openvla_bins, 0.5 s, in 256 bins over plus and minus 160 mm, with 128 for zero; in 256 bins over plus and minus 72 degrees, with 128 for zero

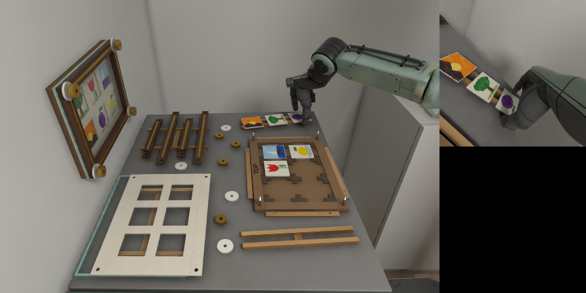R 257 -108 986, 11 79 61, -14 -59 79, 44, tips 19 13 149, 19 99 150, 8 52 90, -14 48 80. Base. Camera 1306, -4 -81 -58

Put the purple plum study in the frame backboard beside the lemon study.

128 132 132 128 128 128 88 128 131 128 128 125 128 128 128 128 128 128 128 128 128 128
